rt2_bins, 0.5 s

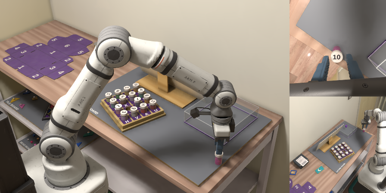R 439 -386 90, 0 1 -100, 76 65 1, 35. Base. Camera -397 -885 996, 57 58 -58, 68 -73 -5

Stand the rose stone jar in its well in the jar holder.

0 128 125 123 128 128 128 173 128 128 128
